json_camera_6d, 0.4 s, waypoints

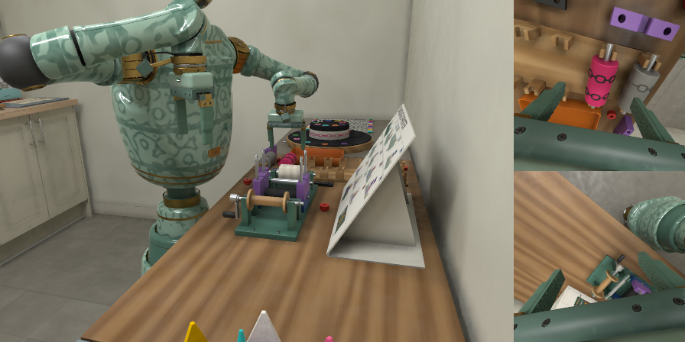R -127 -77 798, 3 95 30, -54 -24 81, 110. L 104 -88 1339, 9 87 48, -96 -6 28, 97. Base. Camera 424, -3 -95 -30
{"right": {"position": [-0.127, -0.077, 0.798], "rotation": [-0.839, 0.185, -0.512, -0.544, -0.236, 0.805], "gripper": 0.110}, "left": {"position": [0.104, -0.088, 1.339], "rotation": [-0.275, 0.487, -0.829, -0.957, -0.060, 0.283], "gripper": 0.097}, "base": [0.000, 0.000, 0.000]}

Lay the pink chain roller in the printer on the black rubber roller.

{"right": {"position": [-0.127, -0.077, 0.798], "rotation": [-0.839, 0.185, -0.513, -0.544, -0.236, 0.805], "gripper": 0.110}, "left": {"position": [0.109, -0.033, 1.369], "rotation": [-0.269, 0.488, -0.831, -0.960, -0.060, 0.275], "gripper": 0.064}, "base": [0.000, 0.000, 0.000]}
